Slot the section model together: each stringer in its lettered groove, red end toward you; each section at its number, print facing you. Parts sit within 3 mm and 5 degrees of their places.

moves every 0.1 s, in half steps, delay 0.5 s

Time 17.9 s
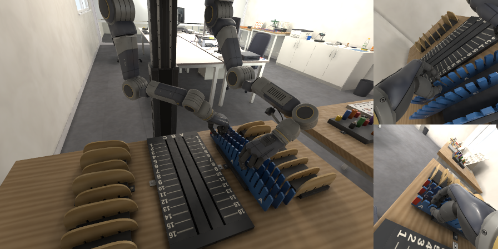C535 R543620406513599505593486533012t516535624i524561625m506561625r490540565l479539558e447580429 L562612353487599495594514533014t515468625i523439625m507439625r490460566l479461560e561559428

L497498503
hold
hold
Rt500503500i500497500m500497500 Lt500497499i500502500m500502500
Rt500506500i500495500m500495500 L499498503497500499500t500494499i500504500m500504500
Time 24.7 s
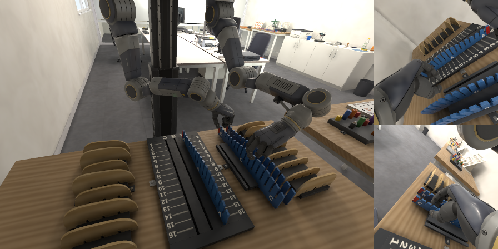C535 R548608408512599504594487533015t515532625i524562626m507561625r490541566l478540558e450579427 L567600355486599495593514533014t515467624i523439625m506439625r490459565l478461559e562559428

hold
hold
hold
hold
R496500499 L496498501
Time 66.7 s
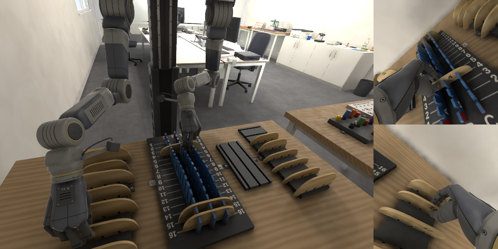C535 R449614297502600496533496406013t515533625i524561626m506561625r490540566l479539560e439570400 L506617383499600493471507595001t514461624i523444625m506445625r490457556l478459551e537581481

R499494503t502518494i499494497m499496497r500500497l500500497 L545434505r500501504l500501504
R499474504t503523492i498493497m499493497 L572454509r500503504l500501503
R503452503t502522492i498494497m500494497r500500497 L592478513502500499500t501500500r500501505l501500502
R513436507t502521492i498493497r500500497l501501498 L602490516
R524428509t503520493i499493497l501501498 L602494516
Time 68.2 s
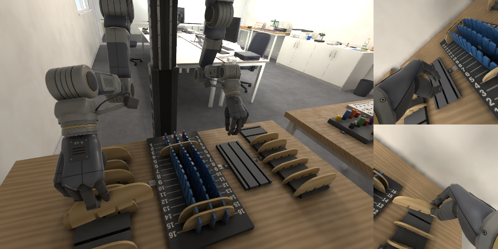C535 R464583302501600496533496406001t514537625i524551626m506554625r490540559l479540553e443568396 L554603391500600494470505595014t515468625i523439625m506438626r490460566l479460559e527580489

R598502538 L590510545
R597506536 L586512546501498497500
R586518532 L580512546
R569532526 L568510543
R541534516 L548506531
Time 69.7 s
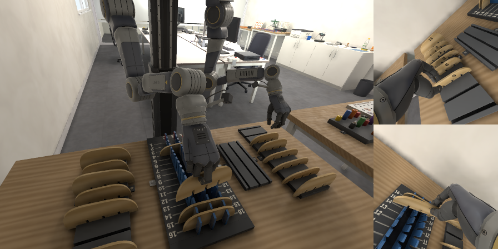C535 R518588321501600496533496406001t514537625i524551626m506554624r490543556l478541551e460568402 L608608415502600496469505595014t515468625i523439625m506438626r490460566l478461559e535582473

hold
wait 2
R498498501502504499500 L498500501
R498498501502508499500 L499500498
R498498501501510497500 L498500494
R498498501501512497500 L499500490
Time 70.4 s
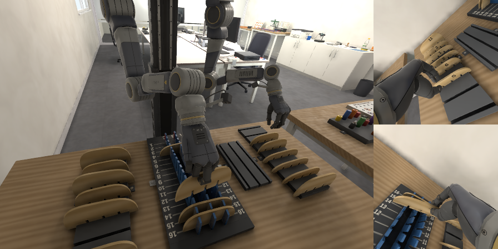C535 R517588321501600496533496406001t514537625i524551626m506554624r490543556l478541551e460568402 L607608415502600496470505595014t515468625i523439625m506438626r490460566l478461559e535582473

R500498500501512497500 L500504487
R500500500503512497500 L500506487
R498506501 L501510489
R498512501499504498500 L500512494
R498524501 L499512498
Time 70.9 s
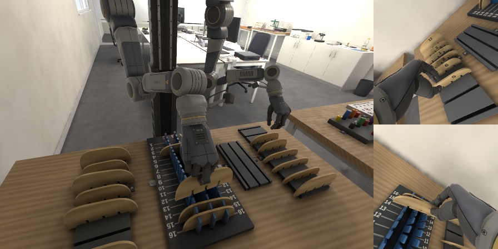C535 R517588321502600498527497404001t514537625i524551626m506554624r490543556l478541551e460567402 L607609414501600496470505595014t515468625i523439625m506438626r490460566l478461559e535582473

R496534501 L498514501
R496542501 L498514501
R498544501 L498514501
R499546503 L498514501
R497544503 L498514501
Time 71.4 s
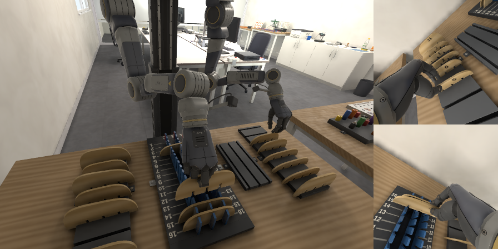C535 R518591320504600499520498402001t514537625i524551626m506554624r490543556l478541551e461567402 L608612411502600496469505595014t515468625i523439625m506438626r490460566l478461559e536581472

R497536503493500498500 L499512503
R497528503486500494500 L497510503
R495522506479500492500 L499508503
R496518508474500491500 L498506501
R498512507479500492500t506520492i499496497m500492496 L498504501
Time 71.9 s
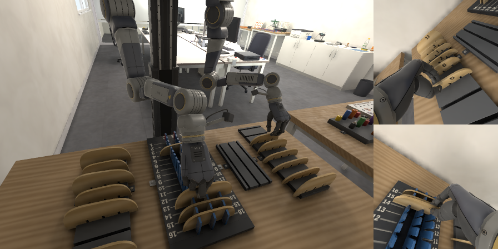C535 R518603321504600499520498402001t514537625i524551626m506554624r490543556l478541551e459569405 L608616411501600496469505595014t515468625i523439625m506438626r490460566l478461559e535582473

R499508503487500493500
R498506501 L498500501
hold
R500504500500500500500t505518494i498493498m498490495
hold
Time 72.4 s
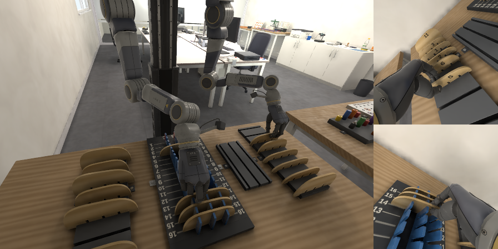C535 R517610321510598482519481404001t514537624i524552626m506554625r490543556l478541551e454574412 L608619411502600496469505595014t515468625i523439625m506438626r490460566l478461559e535582473

Rt504514495i498495498m499492496 Lt500495500i500504500m500505500
Rt502505498i500498499m500497499 Lt500494500i500505500
R496504499t501500500i500501500m501501500 Lt500494500i500505500m500506500
R496504499501500497500t500498500i500503500m501503500 Lt500494500i500505500m500506500
R496502499t501498500i500504500m501504500 Li500505500m500506500
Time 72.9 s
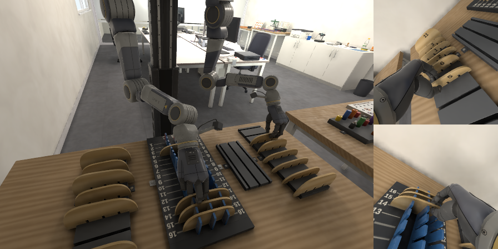C535 R517610321512597478519476405001t515538624i524553626m506555625r490543556l478541551e453576415 L608619411502600495470505595014t515468625i523439625m506438626r490460566l478461559e535581473

R498494501503502501500t501497499i500505499m501506500 Lt500497499i500501499m500502499
R498484501t501496500i500506500m500507501r500498503l500500503 Lt501490496i499503498m500503497r500499499
R496464499t500498500m500506501r500497504l500499503 Lt502483493i499505497m500506495r500500497l501500498
R490452501m499502500r500499505l501498506 L499494503t502481492i498508497m500508495
R470456503501498502500m500499500r500499503l500499504 L497474503i498509497m499509496r500500497l501499497
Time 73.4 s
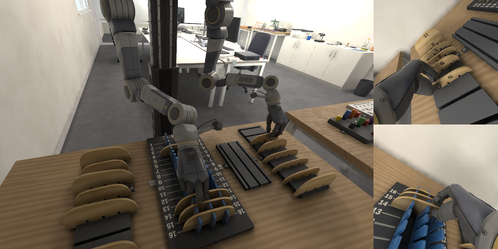C535 R517610321513597478519476405005t514535625i524555626m507556624r490543556l478541551e452576415 L608619411502600495470505595003t515463625i524444626m506445626r490460566l478461559e535582473

R447468504503498503500l500500503 L496456501t501484494r500500497
R436484503506498505500m500499500r500500502l500500502 L489442497r500500497l500500498
R432494503506496505500r500500502 L477434493r500500497l500500498
R430500505505496503500r500500502l500500502 L460428485
R432500505505496503500r500500502 L443424480r500499497l500499498
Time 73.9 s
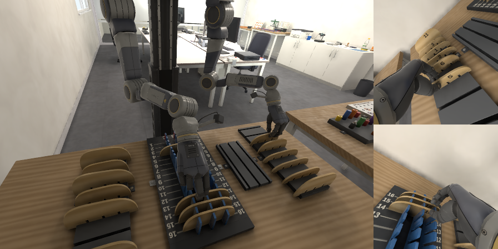C535 R516602321511597478519477405015t515532624i524561625m506563625r490541561l479540555e453575414 L608618411501600496470505595001t516460624i523444625m507445625r490460563l479460557e535582473

R432500505505498503500r500500502l501500501 L431430480
R431500507508498504500r500500502 L423442476
R432500509506496505500 L414464473r499499498l500499498
R432502509505496503500l500499500 L407482471
R434504510505498503500 L404492469
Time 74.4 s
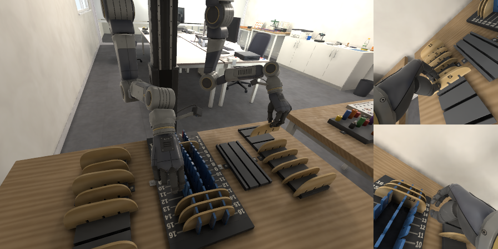C535 R498600322509598483522482404014t515532624i524561625m506561625r490541563l478540558e447578418 L601601408502600495469505595001t515461624i523444625m505445625r491460559l479460554e536582473

R433504515505498503500 L402498470m500508496r500498499
R434502517505498503500 L402502470
R435504519 L404502469
R435504520503498503500 L404500469
R436504522 L404500469
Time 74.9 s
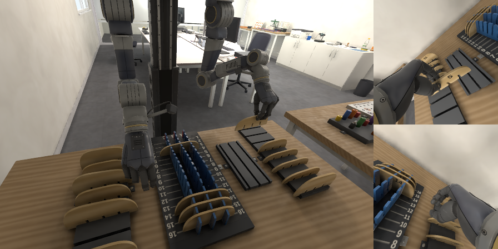C535 R479600324506599488526487404014t515532624i524561625m506561625r490540566l479539559e442579422 L579590401502600496469505595001t515461624i523444625m505445625r490459556l478458551e532581478

R436504522503498501500 L404500469
R438506524505498503500 L402500470
R438506524 L403502472
R438504524503498501500 L405502471
R438504524503498503500 L404502469501502502500
